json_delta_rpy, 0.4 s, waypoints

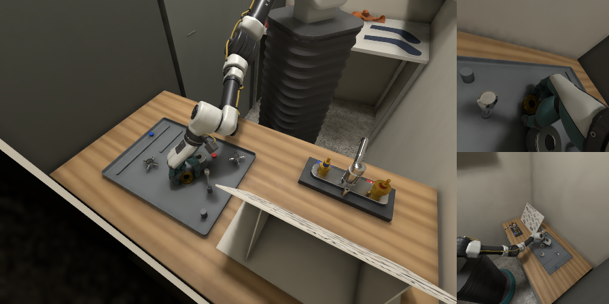R 393 -720 19, 12 0 -99, 1 -100 0, 35, tips 15 12 125, 15 81 126, 6 44 74, -10 40 66, -21 39 60. Base. Camera 804 -705 589, -61 20 -76, 36 93 -4

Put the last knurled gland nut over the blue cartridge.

{"arm": {"position": {"x": -0.4, "y": -0.4, "z": 0.3}, "rotation": {"roll": -0.1, "pitch": 0.0, "yaw": -0.1}, "grip": 0.29, "thumb": {"thumb_x": 0.0, "thumb_y": 5.0, "thumb_z": 0.0}, "index": {"index_x": 0.0, "index_y": -5.0, "index_z": 0.0}, "middle": {"middle_x": 0.0, "middle_y": 0.0, "middle_z": 0.1}, "ring": {"ring_x": 0.0, "ring_y": 0.0, "ring_z": 0.1}, "little": {"little_x": 0.4, "little_y": -0.7, "little_z": -0.5}}, "base": {"forward": 0.0, "left": 0.2, "turn_left": 0.0}}
